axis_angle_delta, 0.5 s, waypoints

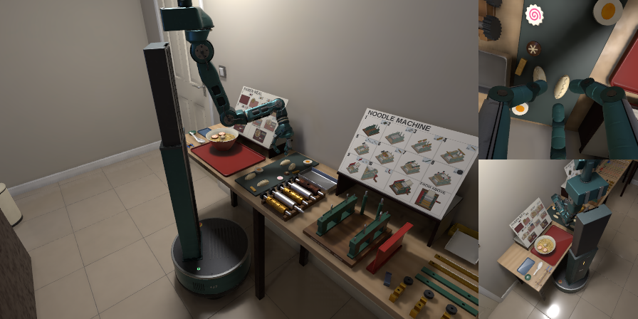R 459 -64 121, -1 1 -100, -29 96 1, 35, tips 0 -26 152, 23 13 153, -22 13 152. Base. Camera 97 -1342 836, 8 86 -50, 99 -12 -5

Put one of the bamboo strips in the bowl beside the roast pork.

position: 5.6 -5.7 -3.4; rotation: -0.02 -0.04 -1.00 12.4; gripper: 3.5; thumb: 0.0 0.0 0.0; index: 0.0 0.0 0.0; middle: 0.0 0.0 0.0
base: 0.0 0.0 0.0
